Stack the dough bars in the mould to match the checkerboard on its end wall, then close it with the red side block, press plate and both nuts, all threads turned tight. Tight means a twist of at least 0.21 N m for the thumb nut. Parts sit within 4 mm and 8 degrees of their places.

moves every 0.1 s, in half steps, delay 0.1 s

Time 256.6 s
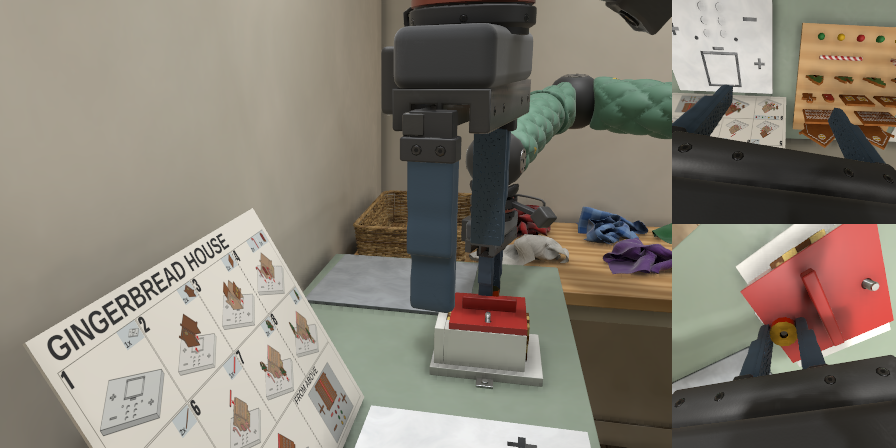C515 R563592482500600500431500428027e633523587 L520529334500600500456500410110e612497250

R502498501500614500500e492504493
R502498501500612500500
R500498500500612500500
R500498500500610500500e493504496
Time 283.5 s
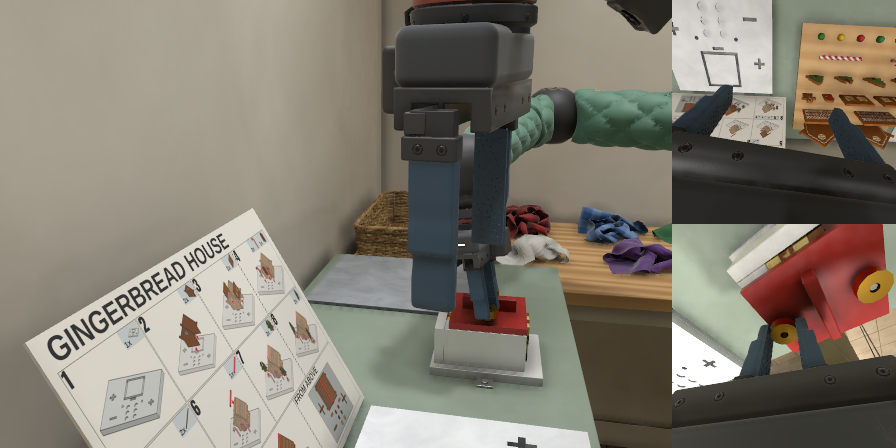C515 R557590460517598489555500583027e617529572 L520529334500600500456500410110e612497250

hold
hold
hold
R502498501500500500510
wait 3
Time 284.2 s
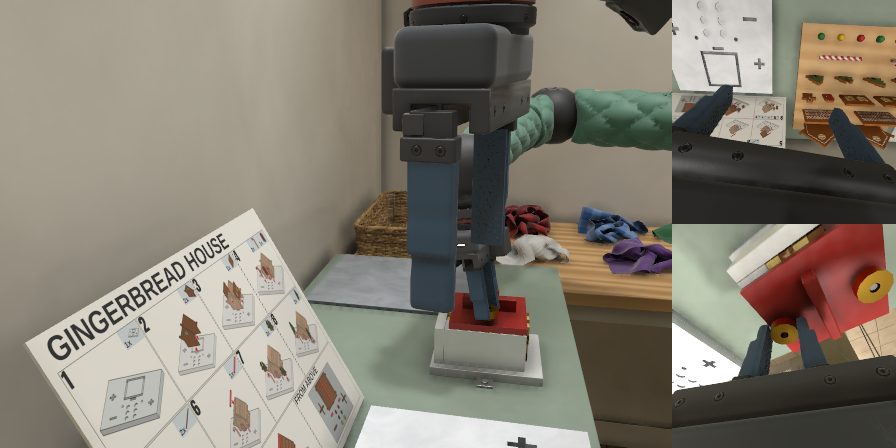C515 R557590460517598489556500583037e617529572 L520529334500600500456500410110e612498250

hold
R504496501504492508500
R504498501509482518500
R504498499512474523500
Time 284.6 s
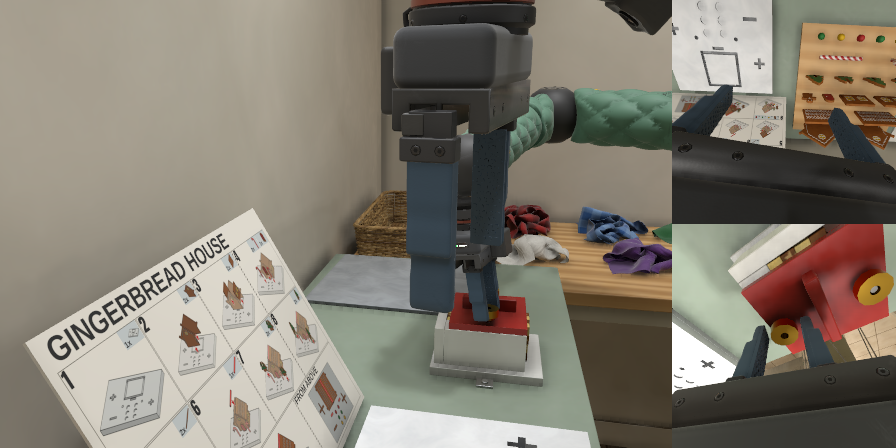C515 R557590460512599493551500586037e617527572 L520529334500600500456500410110e612497250

R503500499513472525500
R502500501508452520500
R502498501503422509500
R502496501501400503500
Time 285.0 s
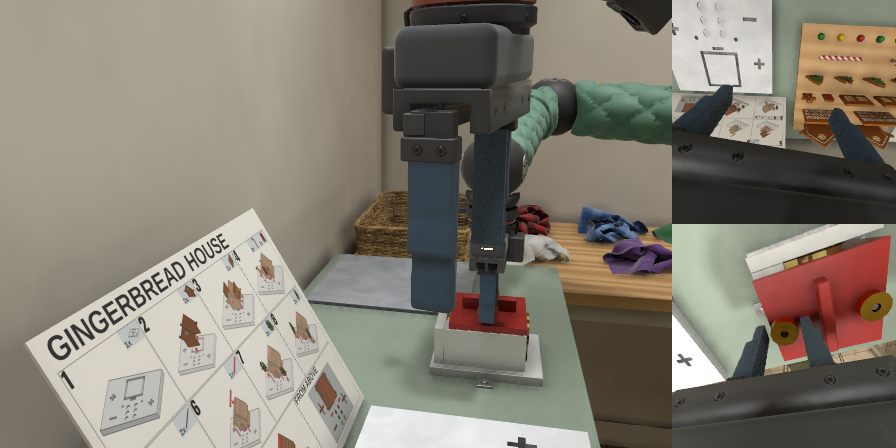C515 R557591460500600500517500599037e617524571 L520529334500600500456500410110e612497250

R502496501499394502500e496500494
R504496501500392500500
R504496501500390500500
R503498499500390500500
